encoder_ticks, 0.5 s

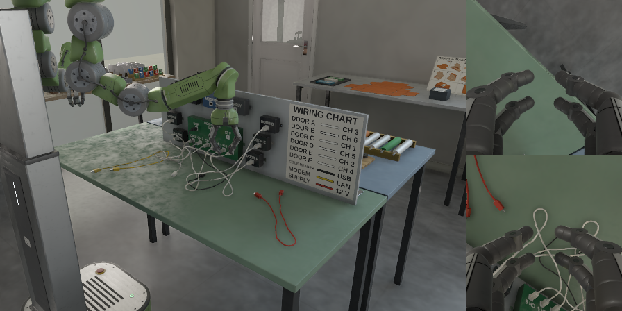R joints 49 -14 63 61 57 -144 -128, 353 -504 186, 1 0 -100, -72 70 0, 24, tips 19 -20 147, 18 20 147, -18 20 147, -18 -20 147. L joints 49 -13 60 66 60 -147 -126, 348 503 186, 0 0 -100, 72 69 0, 24, tips 19 20 147, 18 -20 147, -18 -20 147, -18 21 147. Torso joints 822. Base. Camera -581 -1344 665, 70 60 -37, 65 -76 0
2602,1891,2766,2747,2699,414,596,24,19,-20,147,18,20,147,-18,20,147,-18,-20,147,2607,1900,2727,2794,2729,376,618,24,19,20,147,18,-20,147,-18,-20,147,-18,21,147,822,0,0,2048

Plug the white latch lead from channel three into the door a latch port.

2607,1899,2760,2742,2698,417,590,24,19,-19,146,18,21,147,-18,21,146,-18,-21,146,2604,1890,2735,2800,2730,372,624,24,19,21,147,18,-20,146,-18,-21,147,-18,21,147,822,-4,-33,2048
